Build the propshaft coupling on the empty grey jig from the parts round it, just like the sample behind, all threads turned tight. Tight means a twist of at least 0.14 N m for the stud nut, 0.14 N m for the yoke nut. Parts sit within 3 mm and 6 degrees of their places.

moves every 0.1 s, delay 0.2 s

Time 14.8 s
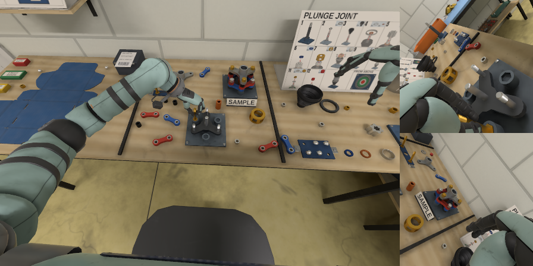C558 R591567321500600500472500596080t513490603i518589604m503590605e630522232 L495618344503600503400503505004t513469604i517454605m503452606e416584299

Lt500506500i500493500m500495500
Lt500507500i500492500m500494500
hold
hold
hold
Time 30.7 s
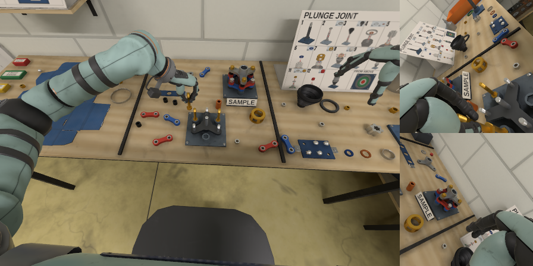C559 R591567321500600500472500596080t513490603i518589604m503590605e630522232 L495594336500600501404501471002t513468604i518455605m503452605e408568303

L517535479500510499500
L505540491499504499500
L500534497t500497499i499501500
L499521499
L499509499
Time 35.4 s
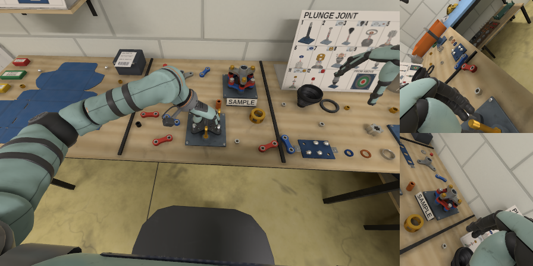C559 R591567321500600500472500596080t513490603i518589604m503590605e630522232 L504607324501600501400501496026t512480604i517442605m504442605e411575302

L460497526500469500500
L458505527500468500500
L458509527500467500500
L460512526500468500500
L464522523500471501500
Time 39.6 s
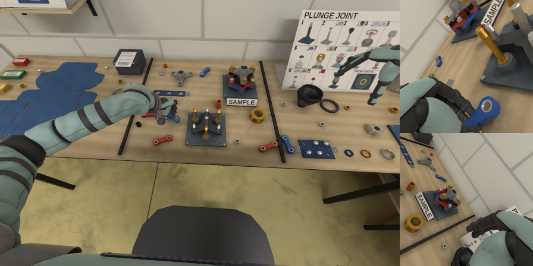C559 R591567321500600500472500596080t513490603i518589604m503590605e630522232 L472623347500600500447500415011t513473605i518448605m503449606e396580289

L538470474499502500500
L540475473
L537481474500501500500
L531487477500501499500
L521494483500501499500
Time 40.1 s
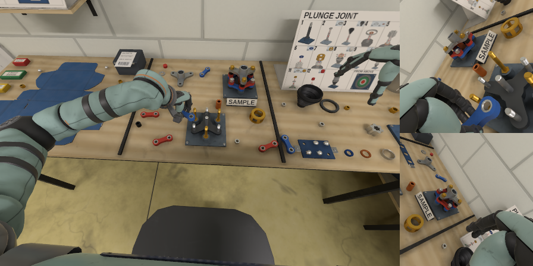C559 R591567321500600500472500596080t513490603i518589604m503590605e630523232 L491607334500600500445500416011t513473605i518448605m503449606e408576299

L512500489
L505501495500501500500
hold
L499499499
hold
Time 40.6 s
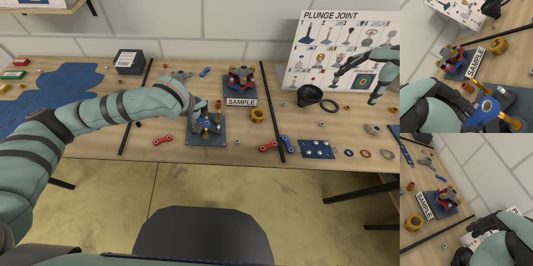C559 R591567321500600500472500596080t513490603i518589604m503590605e630522232 L499606328500600500444500417011t513473605i518448605m503449606e413577302

L499498499
Lt500489497
hold
L499501500500502500500
L499505500501504500500
L499509500
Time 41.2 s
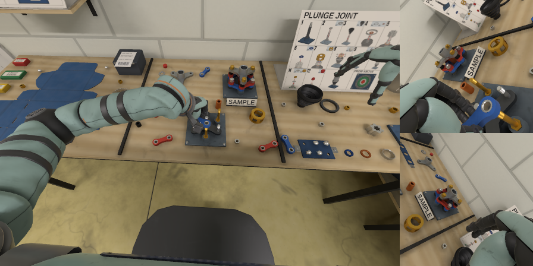C559 R591567321500600500472500596080t513490603i518589604m503590605e630522232 L499606328500600500443500418011t513473605i518448605m503449606e413577301

L499512499
L499514499
L499515499
L499515499
L499515499
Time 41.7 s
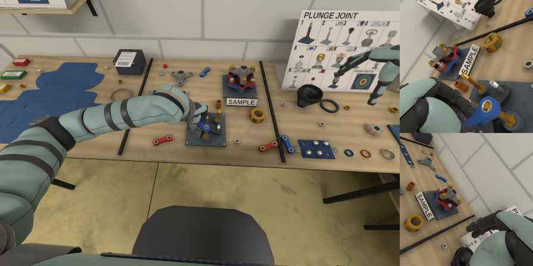C559 R591567321500600500472500596080t513490603i518589604m503590605e630522232 L499614328500600501441501419011t513473605i518448605m503449606e412582299

L499514499
L499514499
L499514499
L499512499
L499506499
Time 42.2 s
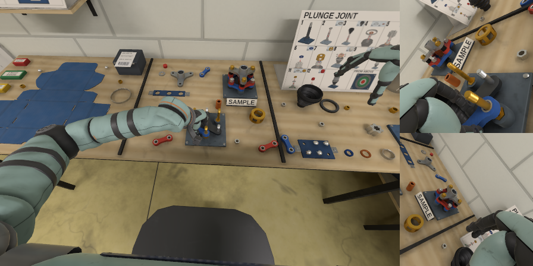C559 R591567321500600500472500596080t513490603i518589604m503590605e630523233 L499623328500600501441501419011t513473605i518448605m503449606e412587296

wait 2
Lt500494498i500503499m500502499
Lt500501500i500501500m500501500
Li500499500m500499500
Lt500501500i500498500m500498500
Lt500502500i500497500m500497500
Lt500503500i500497500m500497500
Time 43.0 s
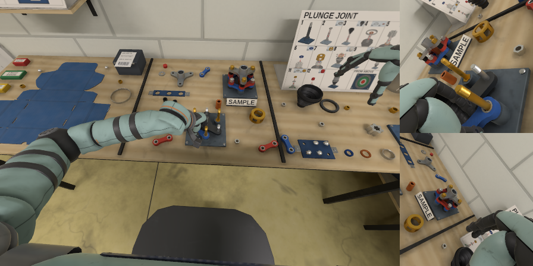C559 R591567321500600500472500596080t513490603i518589604m503590605e630523233 L499625328500600501441501419016t513475605i518446605m503447606e412588295

Lt500505500i500496500m500494500
Lt500503500m500494500
Lm500494500
Lm501496499
Lm501497499
L500498499
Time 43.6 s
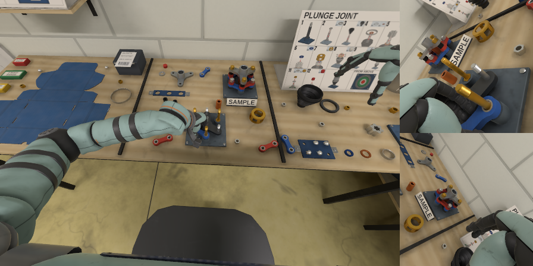C559 R591567321500600500472500596080t513490603i518589604m503590605e630523233 L499625328500600501442501419024t512479605i518442605m503441605e412588295

hold
Lm501499501
hold
Rt500501500i500499500m500499500
R499505498500495501500t500506501i500494501m500493500 L500491499
R497514498500489501500t500511501i500489501m500488500 L498481499m500501500
R496525498500480502500t500515501i500486501m500488500 L487472501500500500500
R495536497500472503500t500513500i500488500m500488500 L472468503500498500500
R493542497500468503500t500512500i500489500m500488500 L459471506500497500500m500501500
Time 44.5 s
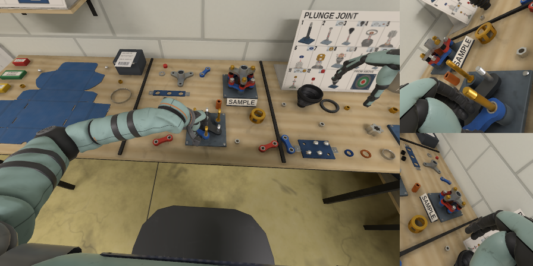C559 R590571321499600500461500592071t513497604i518580605m503581605e630524233 L498620329500600501441501419025t512479605i518442605m504441605e410584296

R492545497501465503500t500512500i500489500m500488500e505531521 L448477508500496500500
R492547497502464504500t500512500i500489500m500488500e504541525 L443482510499495500500
R492547496502464504500t500509499i500495499m500498499e501544526 L442484511499495500500
R492547496503463503500t500499500i500499500m500499500e497545528 L441485509500495500500
R493547496504464503500t500501500i500497500m500496500 L441485505500495501500
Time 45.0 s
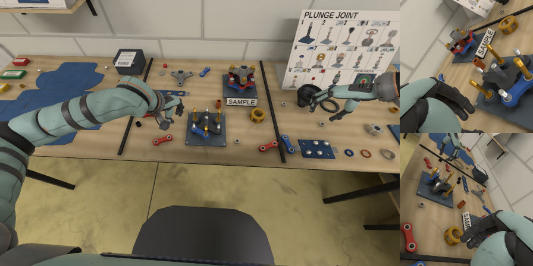C559 R587596320492600498414494551035t513516605i518563606m503564605e632541244 L473607333501600501447501415024t512479605i518442605m504442605e388571287

R493545497504466504500t501514497i500489498m500494499 L441486502499495501500e468473465
R493542497503469503500t500499500i500499500m500499500 L441485501500495500500e473472463
R495534498503478502500t500503500i500498500m500499500 L446486500500495500500
R497524498502489500500t499496501i500503501m500499501 L453487500500496500500
R499513498501496499500 L464490500500497501500
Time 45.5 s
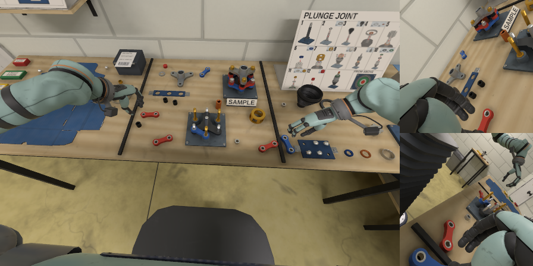C559 R583622319486599497402485490024t513522604i518557605m503561605e627563258 L441599336501600500456501410024t512479605i518442605m504442605e371555267

R500504499 L475493501500498501500
Rt500499500 L487495501
hold
L499499499
hold
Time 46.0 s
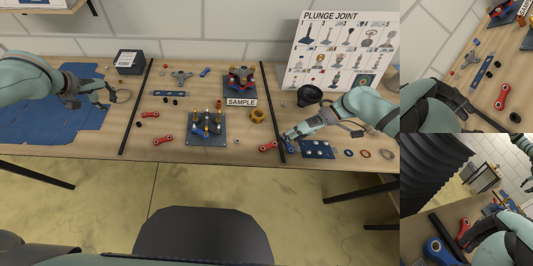C558 R583627319486599498402486484026t513520604i518559605m504559605e626565259 L427596337500600500459500409024t512479605i518442605m504442605e368547261

Rt500499500i500502500m500501500
R500495499500503500500t500495500i500505500m500505500
R500490500500507500500i500505500
R499489502500513499500
R498491504499520498500
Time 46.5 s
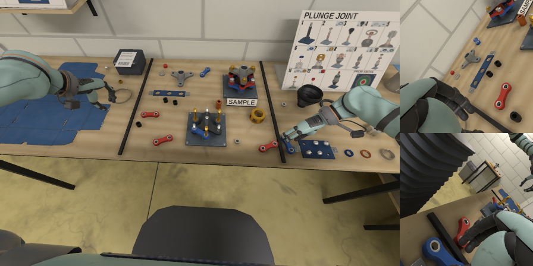C559 R583626319486599498402486487031t512517604i518562605m503562606e627564257 L427596337500600500459500409024t512479605i518442605m504442605e368547260

R498495505499525498500
R498498506500528499500
R498500506501527499500e506489489
R498502504501524499500
R498505503501517500500
